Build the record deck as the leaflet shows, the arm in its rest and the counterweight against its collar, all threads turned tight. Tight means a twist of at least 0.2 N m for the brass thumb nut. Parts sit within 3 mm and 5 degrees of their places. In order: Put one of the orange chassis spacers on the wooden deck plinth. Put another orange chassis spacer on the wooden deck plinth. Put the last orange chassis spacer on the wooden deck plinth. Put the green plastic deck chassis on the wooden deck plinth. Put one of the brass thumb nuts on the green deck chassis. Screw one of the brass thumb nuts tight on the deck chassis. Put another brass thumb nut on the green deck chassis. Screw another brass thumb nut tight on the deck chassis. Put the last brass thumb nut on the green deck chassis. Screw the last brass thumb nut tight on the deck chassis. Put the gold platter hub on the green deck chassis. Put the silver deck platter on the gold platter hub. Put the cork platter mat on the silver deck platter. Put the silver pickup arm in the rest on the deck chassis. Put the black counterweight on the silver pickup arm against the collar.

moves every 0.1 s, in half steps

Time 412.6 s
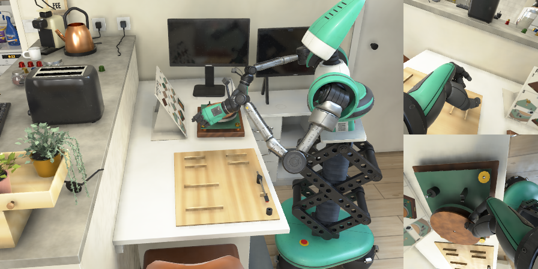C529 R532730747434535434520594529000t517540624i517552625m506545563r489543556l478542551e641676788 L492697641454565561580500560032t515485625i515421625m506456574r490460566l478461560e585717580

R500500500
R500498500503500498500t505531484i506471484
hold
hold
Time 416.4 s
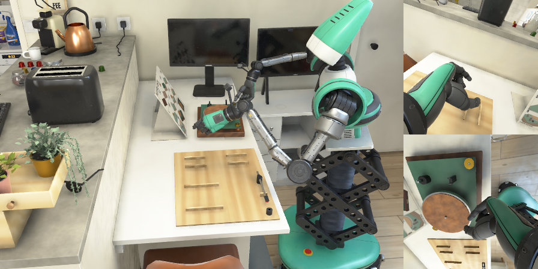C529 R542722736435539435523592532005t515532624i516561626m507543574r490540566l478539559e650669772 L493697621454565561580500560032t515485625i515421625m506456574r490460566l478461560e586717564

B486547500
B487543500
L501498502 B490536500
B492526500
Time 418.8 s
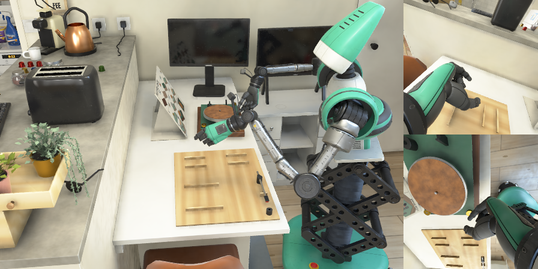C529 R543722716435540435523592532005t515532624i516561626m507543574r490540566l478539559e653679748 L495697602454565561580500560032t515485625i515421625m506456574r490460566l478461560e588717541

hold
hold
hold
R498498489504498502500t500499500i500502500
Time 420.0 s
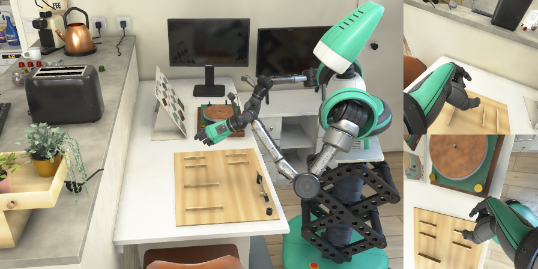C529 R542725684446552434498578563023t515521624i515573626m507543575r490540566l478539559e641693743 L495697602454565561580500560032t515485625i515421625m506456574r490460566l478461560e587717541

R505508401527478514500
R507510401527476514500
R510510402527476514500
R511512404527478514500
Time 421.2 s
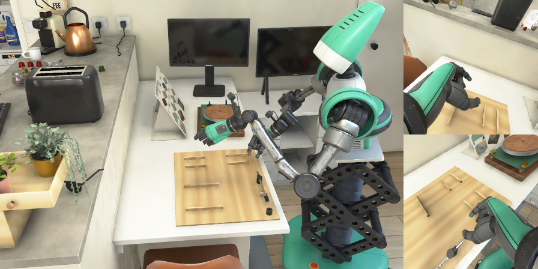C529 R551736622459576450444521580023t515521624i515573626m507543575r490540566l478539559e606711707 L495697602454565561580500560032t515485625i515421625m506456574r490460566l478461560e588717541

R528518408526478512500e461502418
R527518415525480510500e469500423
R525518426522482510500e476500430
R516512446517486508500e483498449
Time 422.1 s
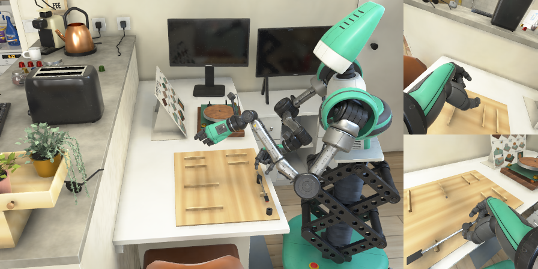C529 R557740602459582460430499572023t515521624i515573626m507543575r490540566l478539559e598711686 L495697602454565561580500560032t515485625i515421625m506456574r490460566l478461560e588717541

R499512498
R496526498
R495538496
R493540497
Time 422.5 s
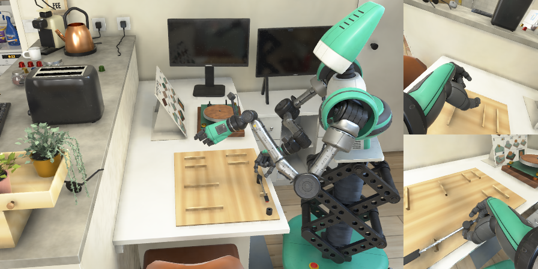C529 R556745602459582460430499572023t515521624i515573626m507543575r490540566l478539559e599713686 L495697601454565561580500560032t515485625i515421625m506456574r490460566l478461560e588717541

R495532496
R495522496e501500497
R498512497
hold
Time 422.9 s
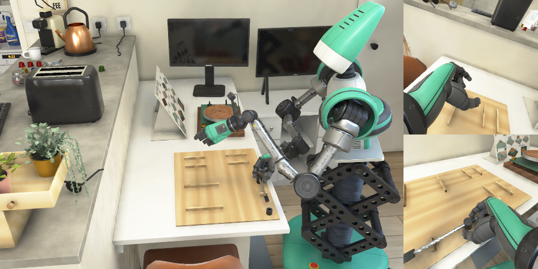C529 R555751601459582460430499572023t515521624i515573626m507543575r490540566l478539559e600713686 L495697601454565561580500560032t515485625i515421625m506456574r490460566l478461560e588717541

hold
Rt500504500i500495500
Rt500509500i500490500
Rt500507500i500492500
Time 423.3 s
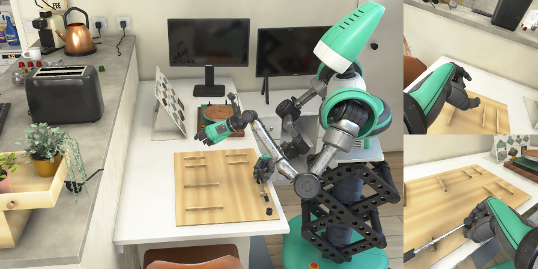C529 R555751601459582460430499572018t515524624i515569626m507543575r490540566l478539559e600713686 L495697602454565561580500560032t515485625i515421625m506456574r490460566l478461560e588717541

Rt500507499i501493498m500500499r500500499
Rt501513497i502487496m500500497r500500497l501501498
Rt501514496i502487496l501501497
R500498500m500500497r500500497
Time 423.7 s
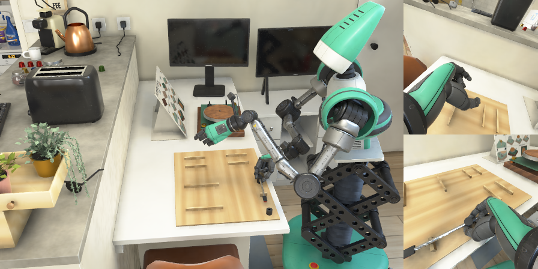C529 R555751601459582460430499571008t515530624i515563625m507544572r490540563l479540557e600713686 L495697602454565561580500560032t515485625i515421625m506456574r490460566l478461560e588717541

R500490500m500500497r500500497l501501498
R500478500t501512497i502487497m500500497r500500497l501501498
R501462502i502487496m500500497r500500497l500500498
R501446502t501513497m500500497r500500497l500500498e486486500
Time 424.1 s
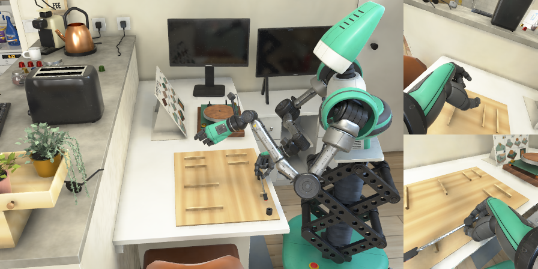C529 R555745601459582460430500571009t515530624i515563625m507544568r490540560l479540555e599713686 L495697602454565561580500560032t515485625i515421625m506456574r490460566l478461560e588717541

R500428500t502514496i502487496m500500497l500500498e481480495
R502420499t502515496i502487496m500500497r500501497l500501498e481480493
R502432499m500500497l500501498e483482492
R500452500t502516495i502486495m500500497l500501498
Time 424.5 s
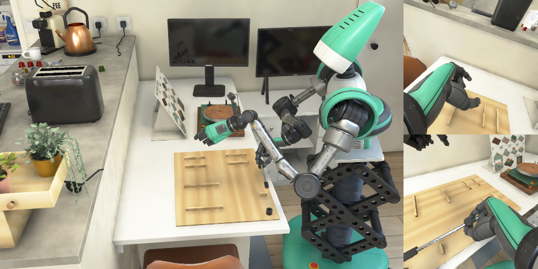C529 R555730601459582460430500571008t515530624i515563625m507544565r490541557l478541552e595709684 L495697601454565561580500560032t515485625i515421625m506456574r490460566l478461560e588717541

R500474500i502485495m500501498r500501499
R500490500t502517495
Rm500501499r500502499
Ri503484494
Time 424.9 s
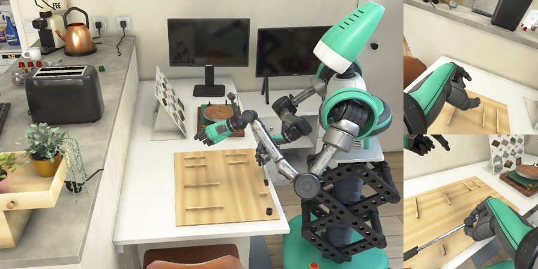C529 R555728601459582460430500572009t515530624i515563625m507545563r490542556l478542551e594708684 L495697602454565561580500560032t515485625i515421625m506456574r490460566l478461560e588717541

hold
B501496500
B504487500
B507477500
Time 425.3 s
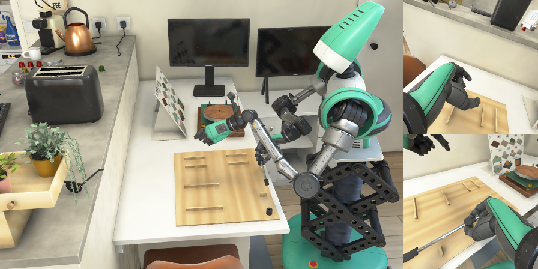C529 R555728604459582461430499572009t515530624i516562625m507545563r490543556l478542551e594708686 L495697604454564561580500560032t515485625i515421625m506456574r490460566l478461560e587717543

Rt503518494 B509467500
B511459500
B514451500
B516445500
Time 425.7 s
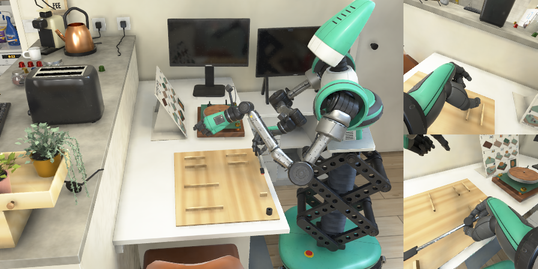C529 R554728624459582461430499572009t515530624i516563625m507545563r490543556l478542551e593708704 L493697624454565561580500560032t515485625i515421625m506456574r490460566l478461560e586717561

B517440500
B518436500
B519434500
B519433500
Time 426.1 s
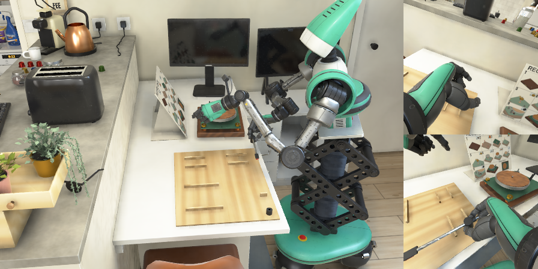C529 R552728652459582460430500572009t516530624i516563625m507545563r490543556l478542551e592708731 L492697653454565561580500560032t515485625i515421625m506456574r490460566l478461560e585717588

B519434500
B519436500
B517440500
B516444500
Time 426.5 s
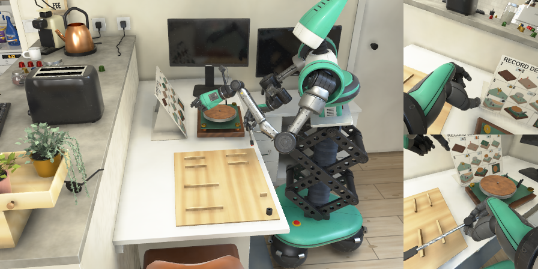C529 R550728680459582460430500572009t516530624i516563625m507545563r490543556l478542551e590708760 L490697681454565560580500560032t515485625i515421625m506456574r490460566l478461560e583717617

B514451500
B512459500
B509468499
B507476500
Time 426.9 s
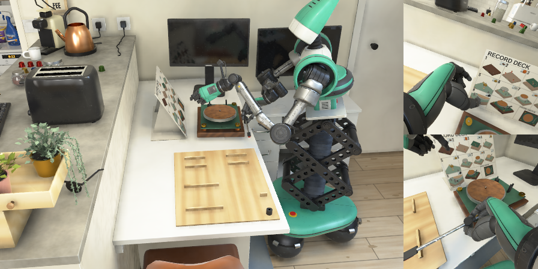C529 R549728696459582460430500572009t516530624i516563625m507545563r490543556l478542551e589708778 L489697697454565560580501560032t515485625i515421625m506456574r490460566l478461560e582717635

B504486500
hold
hold
hold
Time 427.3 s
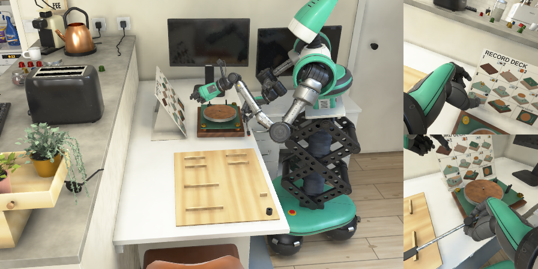C529 R549728699459582460430500572009t516530624i516563625m507545563r490543556l478542551e588708782 L489697700454565561580500560032t515485625i515421625m506456574r490460566l478461560e582717639

hold
hold
hold
hold
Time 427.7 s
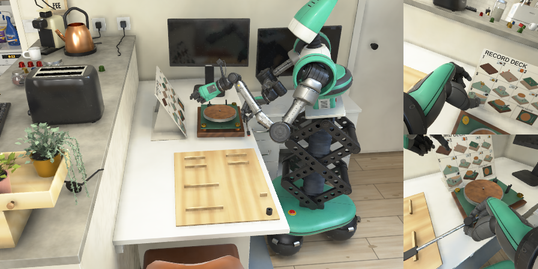C529 R549728700459582460430500572009t516530624i516563625m507545563r490543556l478542551e588708782 L489697700454565561580500560032t515485625i515421625m506456574r490460566l478461560e582717639

hold
R497494507500496500500
R491488515500488500500
R481480530498478501500
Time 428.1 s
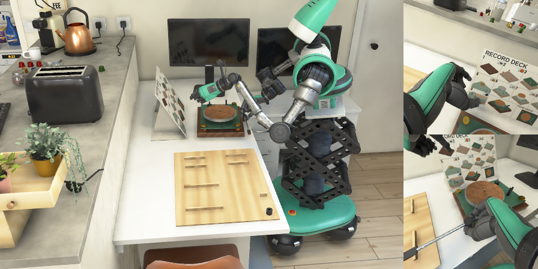C529 R548727701461582458426500567009t516530624i516563625m507545563r490543556l478542551e588707785 L489697700454565561580500560032t515485625i515421625m506456574r490460566l478461560e582717639

R472476543497472499500
R469476552497466499500
R464476555496462500500e520464605
R463480558496462500500e527460605
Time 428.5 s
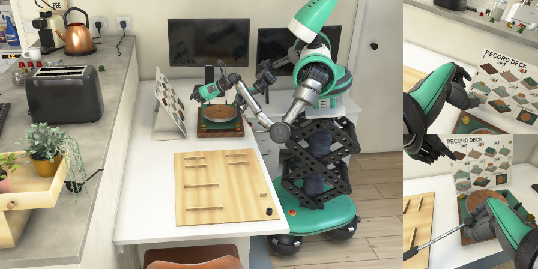C529 R541722712474581448412501547009t516530624i516563625m507545563r490543556l478542551e591702804 L489697700454565561580500560032t515485625i515421625m506456574r490460566l478461560e582717639

R461484559497462499500
R461488559498462501500
R461490559497462502500
R460492560496462500500
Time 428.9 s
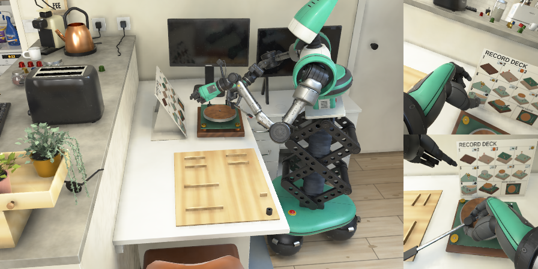C529 R535720723487580442403502524009t516530624i516563625m507545563r490543556l478542551e599694822 L489697700454565561580500560032t515485625i515421625m506456574r490460566l478461560e582717639

R460494560497462499500
R459496559497462499500
R460498557497464499500
R461500555497466499500
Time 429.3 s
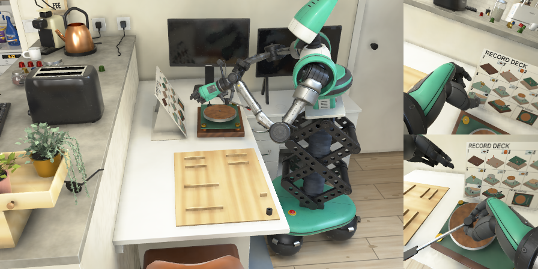C529 R526719737506579439400502493009t516530624i516563625m507545563r490543556l478542551e604686831 L489697700454565561580500560032t515485625i515421625m506456574r490460566l478461560e582717639

R463502554497468499500
R463502551496468500500
R465504550496468500500
R463508551497466499500
